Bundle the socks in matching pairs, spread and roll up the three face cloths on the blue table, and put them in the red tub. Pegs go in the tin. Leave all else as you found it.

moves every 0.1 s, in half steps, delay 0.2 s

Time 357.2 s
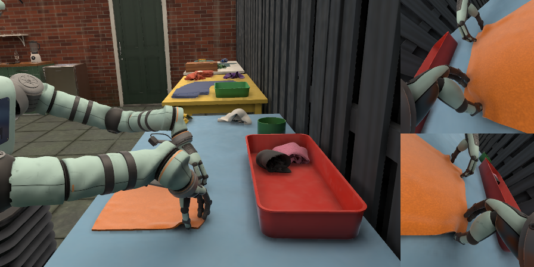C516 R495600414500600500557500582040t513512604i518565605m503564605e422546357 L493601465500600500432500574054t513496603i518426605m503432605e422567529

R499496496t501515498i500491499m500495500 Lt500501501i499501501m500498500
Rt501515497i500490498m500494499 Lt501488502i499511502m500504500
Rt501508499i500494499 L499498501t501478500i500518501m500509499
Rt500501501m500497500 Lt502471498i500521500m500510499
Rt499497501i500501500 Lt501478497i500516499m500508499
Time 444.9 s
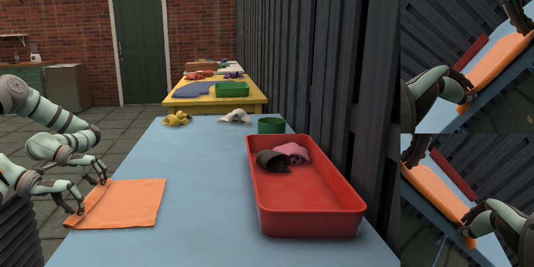C516 R422598425543590498590457496006t512527605i518547606m504546605e383585354 L424598466543590498410543505005t515471604i518453605m503454605e391584541

R510490499500500531500e507504518 L508490500503500531500t499490497i499507498e508500483
R510494499500500531500t501505499e509502520 L508492500501500530500t499491497i499506498e511498483
R508494500501500530500e513498518 L511496500501500530500t499492498e516494484
R510496499501500530500 L511496500503500531500t499494498i500505498
R511496500500500531500e528472503 L511496500503500531500m500502499
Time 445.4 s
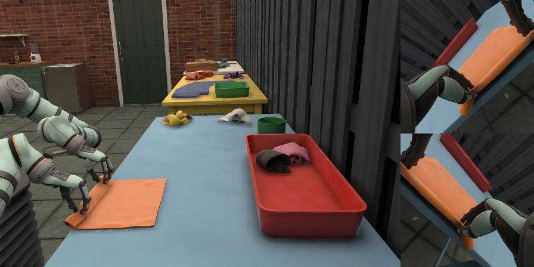C516 R424597425514599499599486496007t512527605i518546606m504545606e384587359 L426597466514599499401514505004t515470605i518453606m504454605e393584537

R511496500502500533500e540452491 L510496499500500531500t498495499i500503499e530466499
R511496500503500531500e540446486 L510496499500500531500t498495499m500501500e537452506
R511498497501500530500e534450489 L511498500503500531500
R511496497500500531500 L513496501503500531500
R513496499502500533500 L511496500500500531500t498495498
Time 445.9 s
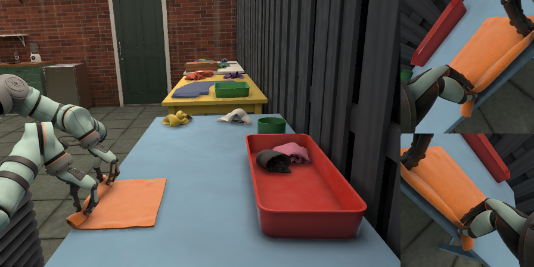C516 R427597425484599501599516496007t512526605i518546606m504545605e393578359 L429597465484599501401484505005t515472605i518454605m504454605e401577535

R511498500503500531500 L511498500500498531500t498496498
R511500500503500531500 L511500500501500530500t498497499
R510500499501500530500 L511500500501500530500
R510500499501500530500 L511500500500500531500t499494499i500504499m500502499e514488480
R510502499501500530500 L511502500500500531500t499493498e513492479
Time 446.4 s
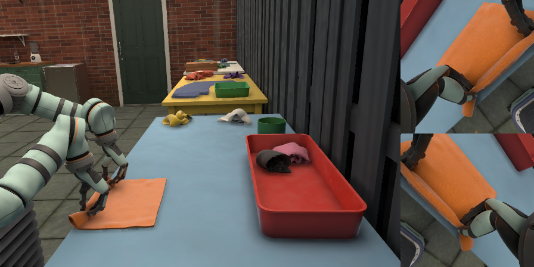C516 R429597425455589502589545496006t512527605i518546606m504545605e399569360 L431597465455589502411455505005t514471605i518454605m504454606e406569533

R510504499501500527500 L508504500501500527500t499494498e511490480
R507502499501500521500 L506502500501500521500t498495499i500503499
R503500500501500516500 L503500500500500514500t498496499i500502499
R501500499500500508500 L501500501501500510500
R500500500499500504500 Lt498497499
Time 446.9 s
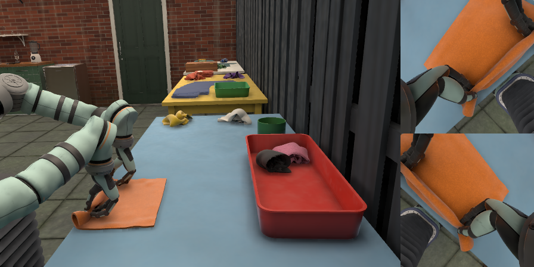C516 R432598425433574503574567497006t512527605i518546606m504545605e403565363 L434598465433574503426433504004t515471605i518454606m504454605e410565529

hold
hold
Lm500501500
R499496499 Li500501500
R501496499501502501500 L500498500499500501500
R504498499501502504500 L503498500500500503500
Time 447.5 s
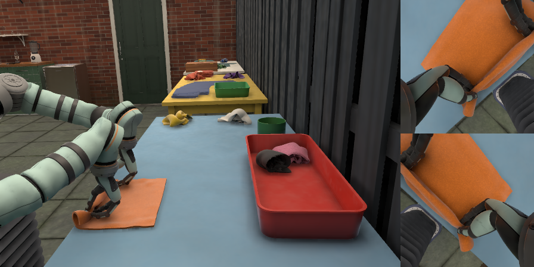C516 R432598425429571503571571497006t512527605i518546606m504545605e404564364 L434598465429571504429429503005t514472605i518454605m504454605e411564528

R506498497500500506500 L507498501500500506500
R508498497500500506500 L510498501500500506500
R508498497500500506500 L510498501501500507500
R508498497501500507500e503504514 L510498501501500507500
R508498497 L507498501500500506500
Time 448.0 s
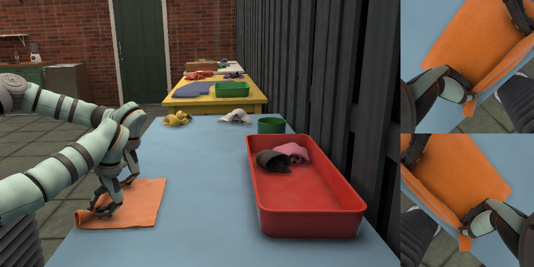C516 R434598425426568504568574497006t512527605i518546606m504545605e404563366 L436598465427568503432427504005t514471605i518454606m504454606e411564526

R506498497500500503500 L504498501
hold
L499496501500500500500
hold
hold
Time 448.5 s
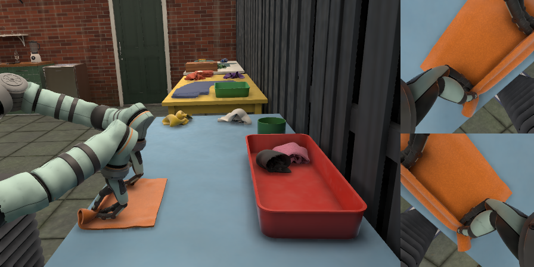C516 R436598424424564504564577497006t513527605i518546606m504545605e405563368 L438598465424565504436424503005t514471605i518454606m504454606e412563525

R499494499500500494500t500504499 L499496501500500494500t499497499
R499492499500500489500i500498499m500501500 L500494500500500489500t499498499i499501499m500500499
R500492500500500486500t500501499i500503499m499505500 L500494500500500486500t499501500i500497500m500496500
R501494499500500486500t500503499m500503500 L500494503500500486500t498500500
R501494499499500487500t500497499i499507499m500507499 L501494501499500487500t498504500i500493500m500492500
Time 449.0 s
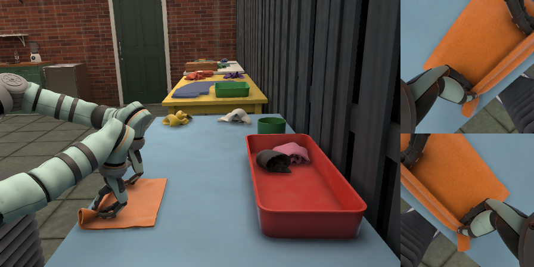C516 R437598424428569504569572497007t513527605i518547606m504547605e404564366 L439598465428569504431428503007t514472605i518453606m504453605e412563526

R500494500499500487500i499507500m500506500 L500496500499500487500m500495500
R500496500500500486500t500496500i499506500 L499496499500500486500t500503500
R499496499499500487500t500498500i500502500 L499496499499500487500
R499496499499500493500i500499500 L500496500499500493500
R499496501500500497500
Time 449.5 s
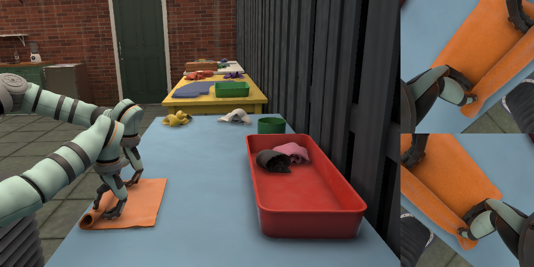C516 R437598424437577504577563496018t513524604i517555605m504554605e403565365 L439598466437577503423437504017t512475605i518446606m504446605e411565527

Re499510507
hold
R497498500
hold
hold
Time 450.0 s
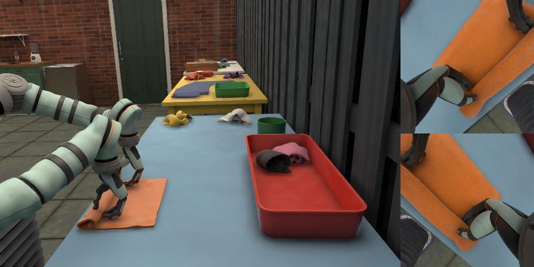C516 R438598424438579503579562496018t513524604i517554605m503554605e403566365 L440598466438579503422438504017t513475605i518446606m504446605e410566528

hold
R497498500
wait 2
R503496497500500503500 L501494501500500503500
R508494494500500508500 L508492503501500507500
R514492494500500514500 L516492504501500513500
R516488496500498514500t500497500i500504500m500503500 L516488504501500513500t500502500i500499500m500498500
R510480496499498499500t500491500i500509500m500509500 L510480504500500500500t500507500i500493500m500492500
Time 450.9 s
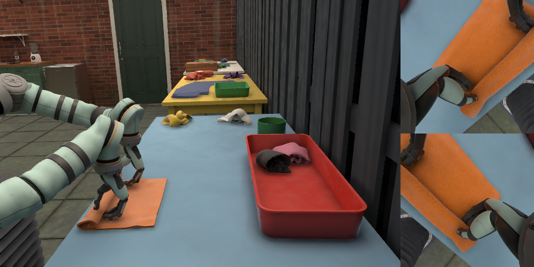C516 R439597423436577504576564496018t513524604i517554605m503554605e403566366 L441597466436577503423436504017t513475605i518446606m504446605e411564527

R501470499499500482500t500491500i500510500m500510500 L501470501499500482500t500510500i500490500m500489500
R494468500500500472500t500493500m500507500 L496468499499500473500
R493474499500500469500e489514489 L494474500499500470500e490512513
R489484500499500470500e486522489 L489484500499500470500e486522514
R483492500499500470500e484524487 L482494501500500469500e483524517
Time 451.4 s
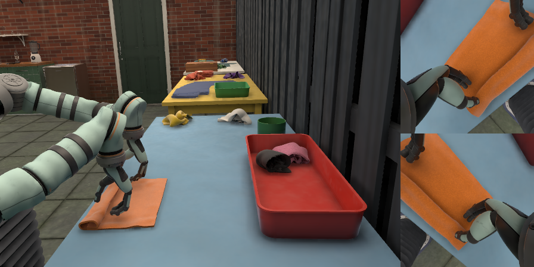C516 R441592423441581503581559496036t513516604i517564605m503564605e404562364 L443592467441581503419441504034t513484605i518437606m504436606e412561528

R473496501497500469500e480526483 L472498503500500469500e482524521
R463496503497500469500 L465496502499500470500e479524521
R459498502499500470500 L460496500499500470500e480524520
R462498502499500470500 L462498502499500470500e480522517
R467502502499500470500 L467502502499500470500e479528513
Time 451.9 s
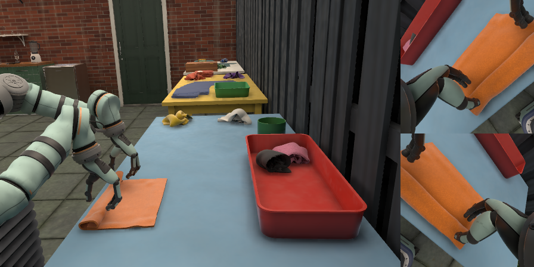C516 R435591423471596501595529496038t512514604i517565605m503565605e398569358 L438591467470595501405470505038t512485605i518436606m504435606e406568535

R473506501499500470500 L473506501499500470500
R479512501499500476500 L477510500500500475500
R483512503500500480500 L483512500500500480500
R487510501499500484500 L489512500500500486500
R492508500499500490500 L492508500500500489500
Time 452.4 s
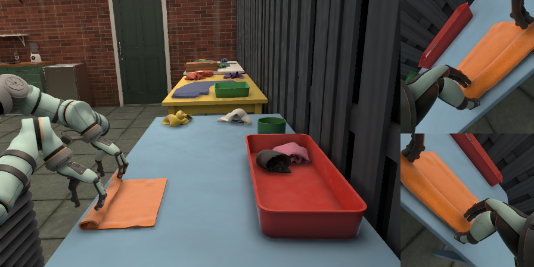C516 R429593423495600500600505495038t512514604i517565605m503565605e393575356 L432593467495600500400495505038t512485605i518436606m504435606e402574538

R494504500500500494500
hold
hold
hold
R499500499 L497500500
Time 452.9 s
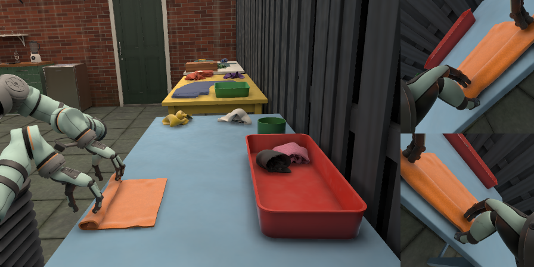C516 R428595423504600500600496495038t512514604i517565605m503565605e390579356 L430595467504600500400504505038t512485605i518436606m504435606e399577538

R499504499 L497506500
R499508501 L499510499
R499512501 L497512500
R494512500499500499500 L494514500500502497500
R489512500499500496500 L489514500500502494500
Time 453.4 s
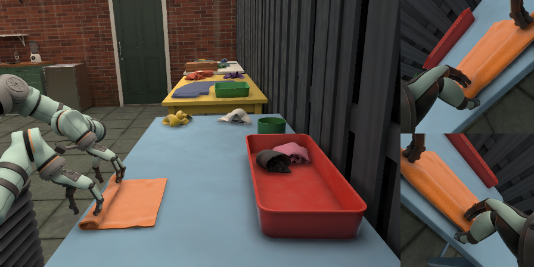C516 R428597423504600500600496495038t512514604i517565605m503565605e389580356 L431597467504600500400504505038t512485605i518436606m504435606e398578539

R482508501500500489500 L479508501500500489500
R473504501499500482500 L473506501499500482500m500501500
R472506500499500476500 L470508501499500476500
R473506501500500475500m500499500 L470508501500500475500m499502500
R475506503499500473500i500499500m500498500 L473508501500500475500
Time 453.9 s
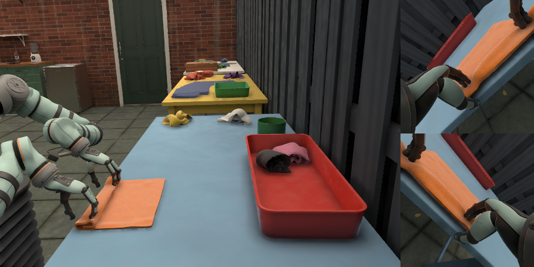C516 R424600423515599499599485495039t512514604i518565605m503566605e385583355 L427600467515599499401515505039t512486605i518434606m504434605e394582540

R476508501499500473500 L477508500499500473500
R482506501499500473500i500498500 L480508500499500473500i500502499m500503499
R484506501499500473500 L483508500497500475500i500503499
R483506500499500473500m500498499 L483508500497500475500
R483506500499500473500m500498499e499496493 L484508501499500473500e497498506
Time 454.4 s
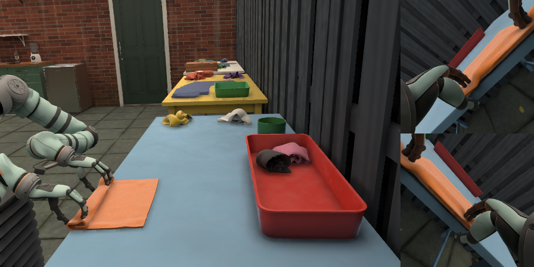C516 R420602424540592498592460496039t512514604i518565605m503565606e380587353 L422602468540591498409540505039t512486605i518434605m503435605e388586543

R486506500499500476500 L484508501499500476500i500503500e500496503
R490504501500500480500i501499500m500498500 L487506501499500482500
R490502501500500486500 L492504500499500487500
R493502501500500492500 L493504499500500492500
R497500500500500494500 Lm501503500
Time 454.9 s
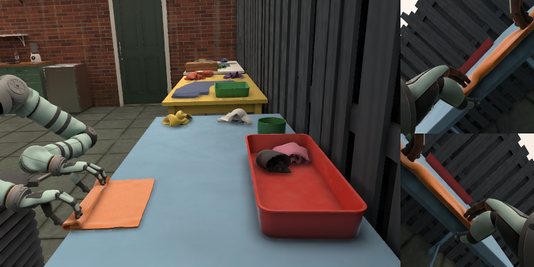C516 R417603424559581497581441496038t512514604i518565605m503565605e379587352 L419603468559580497420559504038t512486605i518435605m503435605e387586544

hold
Ri500499500 L497500500500500500500i500503501
R497498500i499499500
Lm500503500
Rt500502500i500496500m500496500 L500500500t500497500i500505500m500504500
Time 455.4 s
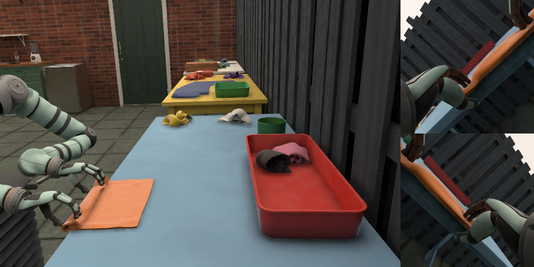C516 R416603424562579497578438496038t512514604i518564605m503564605e378587352 L418603468562578497422562504038t512486605i518435606m504435605e386587544

R503498500t500505500i500494500m500495500 L503500500t500495500i500508499m499506500
R503496500m500495500 L503498500t500495500i500508499
R503494500t500504500i500494500m500495500 L503498500t500495500i500505500m500506500
R503494500t500504500i500494500m500495500 L503498500t500495500i500501500m500506500
R503496500t500504500i500493500m500494500 L504498499t500495500m500506500
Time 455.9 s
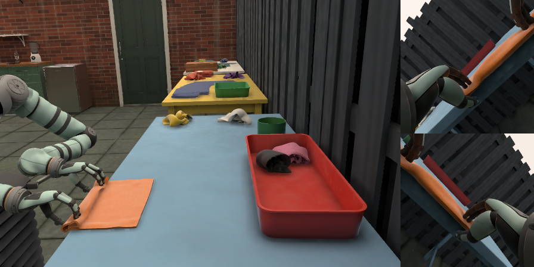C516 R417603424562578497578438496030t513518604i518561606m503561605e378587352 L419603468562578497422562504030t513481605i518439606m503438606e386586544

R503496500t500504500i500493499m500494499 L506498500t500495499m500507499
R503496500t500504500i500492499m500494499 L506496500t500495500m500507499
R503496500t500504500i500493499m500494499 L503496500t500495500m500506500
R503494500t500504500i500494500m500495500 L503496500m500506500
R503494500t500504500m500495500 L504496499t500495500m500501500
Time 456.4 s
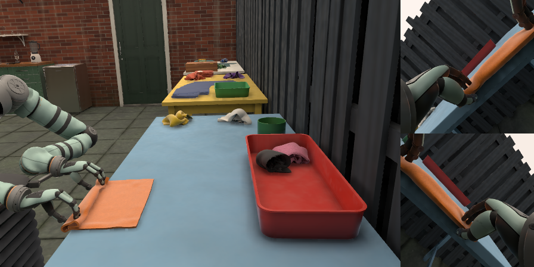C516 R418602424562579497578438496018t513523604i518553606m503554605e379586352 L420602468562578497422562504020t513474605i518439606m503445606e387586544

R503496500t500504500m500495500 L504496499t500495498i500505499m500503498
R504496499t500505500 L506496500t501490497i500509498m500505498
R504494499t500502499i500496499m500498499 L504494501t501488496i500510498m500507498
R503494500t500507498i499493498m500497498 L503494500
R501496501t501510497i499490497m500495498
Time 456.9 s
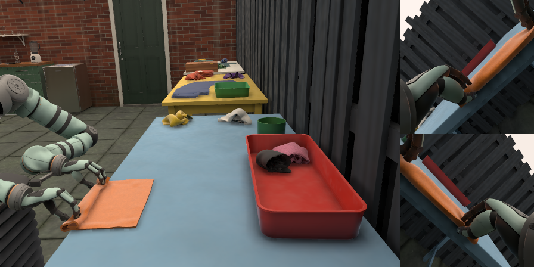C516 R419601424562579497579438496011t513527605i518549606m503550606e380586351 L421601468562579497422562504012t514470604i518444605m503446606e388585544

Rt501511497i499491497
R500498500
hold
Rm500497499
hold
Rt501507498i500493498m500498499
Rt501506498i500494498
Rt501505498
R500498500499500501500t500504499i499496499m500499500
R500496500500500506500t500503499 L500494500501500504500
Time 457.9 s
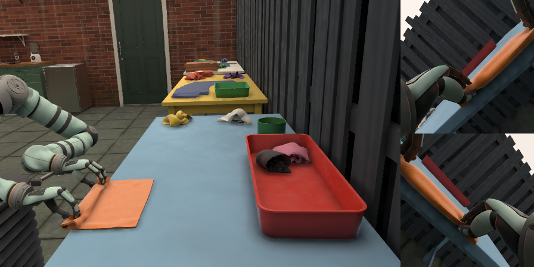C516 R420600424562579497578438496003t513530604i518545606m503546605e380586351 L422601468562579497422562504008t514467603i518445605m503447606e388585544

R503490500501500510500t500504499 L503490500501500510500
R506486500501500516500t500504499e511492500 L506486500500500514500e508492500
R508484500500500520500t500503500i500497499 L508482500500500520500e511492497
R511484500500500525500i500498499 L511482500501500527500i499505499e507498493
R511486500501500530500 L511484500503500531500e506502489
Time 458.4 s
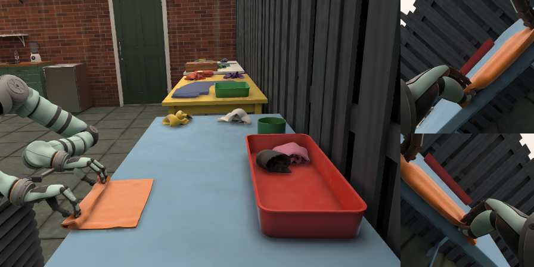C516 R420599424555583497583444496003t512529604i517544606m503546605e381585352 L422599468556583497417556504007t514467603i518446605m503448606e389584544

R510486499502500533500t500503499 L511486500502498533500m501504499e506502486
R510486499503500534500 L511488500502498533500e507504482
R511488500502500533500t500502499 L511488497502500533500i500505499e510504479
R513492499502500533500 L513490499502500533500t500492497e513504479
R514492500502500533500 L513492499502500533500e515498479
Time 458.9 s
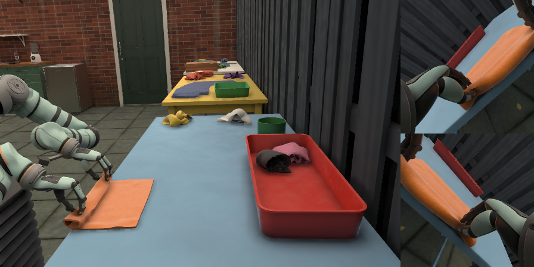C516 R423596423529596499595471495004t512529605i518545605m503546605e382585355 L425597468530595499405530504006t513467603i517446605m504450605e390585540

R514494500502500533500i500498500 L513494499502500533500e521490482
R511496500502500533500e530478510 L513494499502500533500m500504498e533472493
R511496500502500533500e540458497 L513496499502500533500e540456503
R514494500502500533500e541444490 L514496500502500533500e535454501
R516494499503500534500e537444491 L514496500502500535500m500503499e533454501
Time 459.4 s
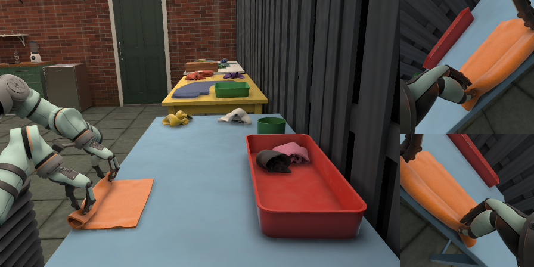C516 R426596423498600500600502495004t512528604i518544606m503545605e388584359 L428596467499600500400499505006t513467603i518447605m504451605e396583535

R516496499503500534500 L514496500500500534500e531452500
R516498499502500533500 L516496499502500533500
R516498499502500533500 L517498500502500533500
R516498499502500533500 L517498500502500533500
R517500500502500533500 L517500500502500533500
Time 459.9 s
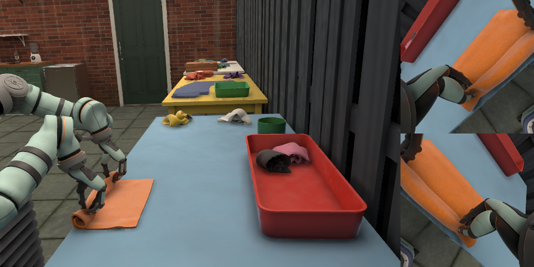C516 R430596423466594501594534496004t512529604i518544606m503545605e397571358 L432595467467594502406467504006t513468604i518448605m504451605e405570536

R517502500502500533500 L517502500502500533500
R517504500502500533500e517490525 L518502499500500531500
R518504499503500531500e516492530 L518504499500500531500
R516504499501500527500 L516506499500500528500
R511504500501500521500 L513504499501500521500
